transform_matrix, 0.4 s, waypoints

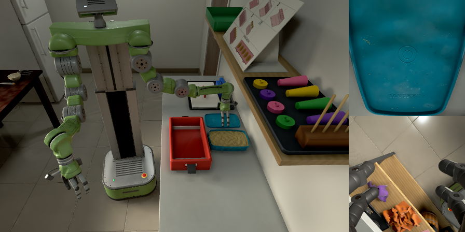R 647 -146 955, 28 6 -96, -72 -65 -25, 76, tips 18 -46 147, 18 46 146, -18 46 146, -18 -46 146. L 130 745 811, 1 3 -100, 99 -15 0, 126, tips 18 96 131, 18 -96 132, -18 -96 132, -18 96 133. Base. Camera 1209 174 1796, -75 15 -64, 18 98 1
right matrix: 0.636 -0.720 0.278 0.647 -0.760 -0.647 0.063 -0.146 0.134 -0.251 -0.958 0.955; gripper: 0.076; thumb: 0.018 -0.046 0.147; index: 0.018 0.046 0.146; middle: -0.018 0.046 0.146; ring: -0.018 -0.046 0.146
left matrix: 0.154 0.988 0.008 0.130 0.987 -0.155 0.031 0.745 0.032 0.003 -0.999 0.811; gripper: 0.126; thumb: 0.018 0.096 0.131; index: 0.018 -0.096 0.132; middle: -0.018 -0.096 0.132; ring: -0.018 0.096 0.133
base: 0.000 0.000 0.000

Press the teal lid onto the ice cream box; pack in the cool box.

right matrix: 0.636 -0.720 0.278 0.647 -0.760 -0.647 0.063 -0.147 0.134 -0.251 -0.958 0.956; gripper: 0.077; thumb: 0.018 -0.046 0.146; index: 0.018 0.047 0.147; middle: -0.018 0.047 0.147; ring: -0.018 -0.047 0.147
left matrix: 0.155 0.988 0.003 0.131 0.988 -0.155 0.003 0.747 0.003 0.002 -1.000 0.781; index: 0.018 -0.097 0.132; middle: -0.018 -0.097 0.132; ring: -0.018 0.097 0.132
